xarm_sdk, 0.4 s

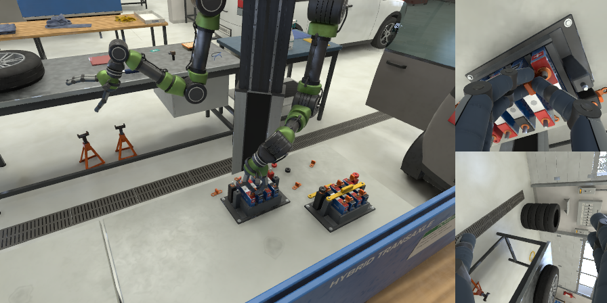R 337 -673 388, 44 -76 -47, 24 -41 88, 126, tips 0 -75 146, 12 74 147, -12 74 147. L 441 57 128, -5 5 -100, 10 -99 -6, 0, tips 0 9 146, 12 -5 145, -12 -10 147. Base. Camera 1259 94 911, -79 -15 -60, -20 98 3
right.set_servo_cartesian([336.9, -672.6, 388.4, 118.2, 0.2, 30.1])
right.set_gripper_position(850)
right.move_thumb(0.0, -74.9, 145.6)
right.move_index(11.5, 73.7, 146.7)
right.move_middle(-11.5, 73.7, 146.7)
left.set_servo_cartesian([440.9, 57.2, 127.8, -176.7, 2.3, 5.9])
left.set_gripper_position(0)
left.move_thumb(0.0, 9.0, 145.7)
left.move_index(11.5, -5.2, 145.3)
left.move_middle(-11.5, -9.6, 147.3)
base.move(0.0, 0.0, 0.0)

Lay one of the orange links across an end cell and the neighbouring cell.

right.set_servo_cartesian([337.0, -672.6, 388.4, 118.2, 0.2, 30.1])
right.move_index(11.5, 73.6, 146.8)
right.move_middle(-11.5, 73.6, 146.8)
left.set_servo_cartesian([440.6, 56.8, 139.7, -176.7, 2.3, 5.9])
left.set_gripper_position(101)
left.move_thumb(0.0, 19.1, 145.4)
left.move_index(11.5, -15.6, 146.1)
left.move_middle(-11.5, -18.1, 147.3)
